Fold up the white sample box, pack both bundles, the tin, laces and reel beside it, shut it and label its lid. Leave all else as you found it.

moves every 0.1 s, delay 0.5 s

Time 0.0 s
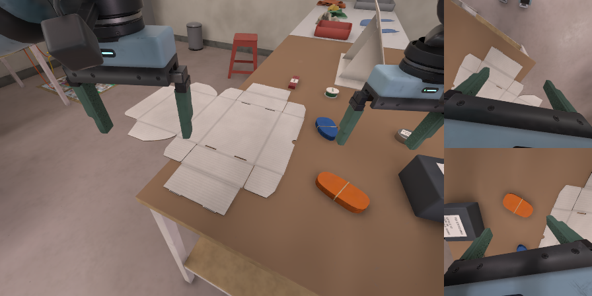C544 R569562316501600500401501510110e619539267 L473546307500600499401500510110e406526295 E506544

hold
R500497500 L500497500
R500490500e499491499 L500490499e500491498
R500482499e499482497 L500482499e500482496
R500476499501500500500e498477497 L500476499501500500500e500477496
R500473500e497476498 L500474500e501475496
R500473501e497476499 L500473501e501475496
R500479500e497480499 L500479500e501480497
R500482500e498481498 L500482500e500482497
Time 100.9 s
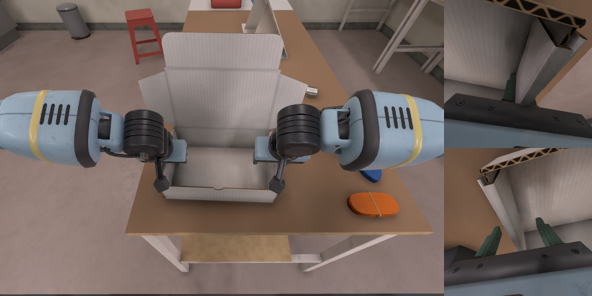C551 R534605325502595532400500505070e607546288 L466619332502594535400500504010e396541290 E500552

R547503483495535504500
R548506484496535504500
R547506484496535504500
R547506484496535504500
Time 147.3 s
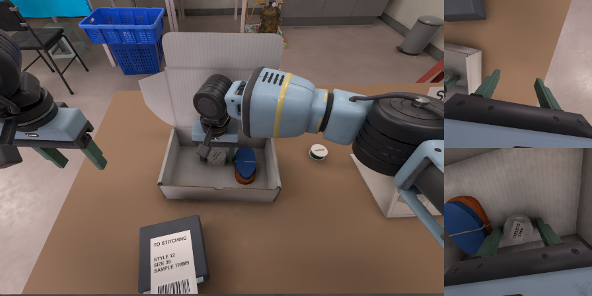C551 R497616333500600500400500505070e566551299 L431584306500600500400500505070e368528262 E500552

R555482472499499500500
R560490471
R561494470499499499500e560496476
R561494469
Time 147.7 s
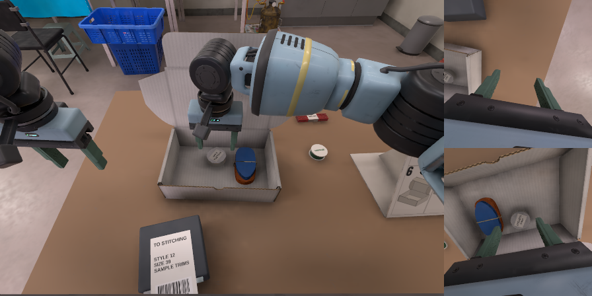C551 R502593327500600500400500504070e575539299 L431584306500600500400500505070e368528262 E500552

R562494470
R562495470499499500500
R562494470
R562494470499499499500e551498445
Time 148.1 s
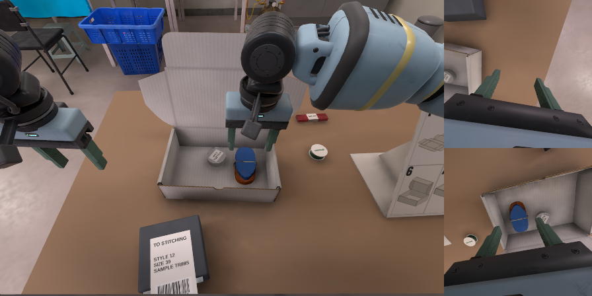C551 R523587316500600500400500503070e600537292 L431584306500600500400500505070e368528262 E500552

R562494469499499499500e546499439
R555495472e538501440
R533497483499499500500
R511499495
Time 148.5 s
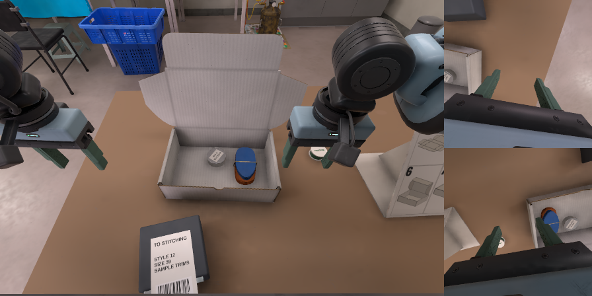C551 R549584303499600500400499502070e625537273 L431584306500600500400500505070e368528262 E500552

L499501501
hold
hold
hold
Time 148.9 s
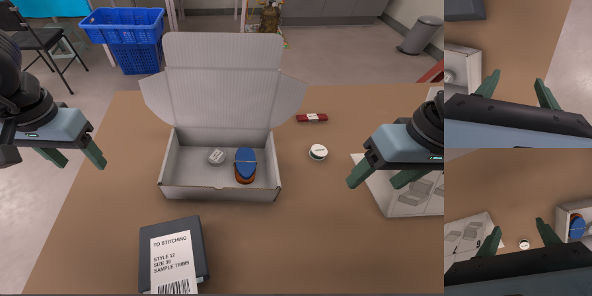C551 R573581291500600500400500501070e639536251 L431584306500600500400500505070e368528262 E500552

R501501500
hold
hold
hold
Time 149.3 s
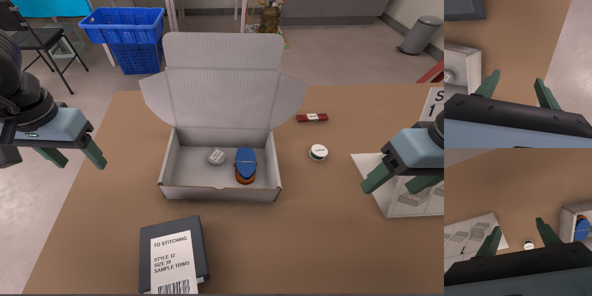C551 R574581291500600499400500500070e640536251 L431584306500600500400500505070e368528262 E500552

B500499500
B501497499
B501493497
B502490495
